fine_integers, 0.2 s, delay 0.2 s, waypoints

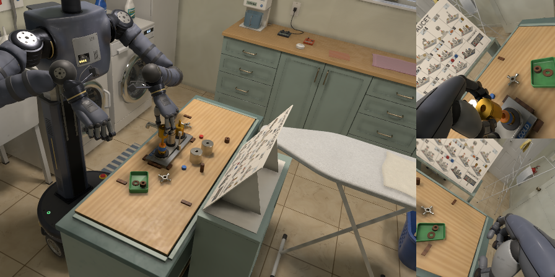R 508 -293 1124, 0 0 -100, 100 9 0, 21, tips 16 22 107, 17 71 108, 6 44 74, -10 40 66, -22 38 59. L 522 8 1013, 0 0 -100, -98 21 0, 33, tips 14 -23 124, 24 -70 125, 7 -71 125, -10 -43 56, -22 -41 51. Base. Camera 1193 -857 1774, -39 72 -58, 83 55 12
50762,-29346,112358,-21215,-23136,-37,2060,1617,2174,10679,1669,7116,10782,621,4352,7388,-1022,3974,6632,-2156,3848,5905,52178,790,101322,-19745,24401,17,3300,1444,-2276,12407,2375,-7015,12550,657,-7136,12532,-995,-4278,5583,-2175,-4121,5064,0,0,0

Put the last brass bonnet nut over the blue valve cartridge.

50746,-29326,112381,-21137,-23210,-12,2054,1612,2169,10679,1655,7119,10775,622,4353,7398,-1025,3979,6651,-2087,3857,5853,52178,790,98322,-19809,24478,47,1878,1618,-4349,11835,2281,-5885,12223,592,-6070,12183,-1008,-4303,5572,-2055,-3945,5208,-1,6,4
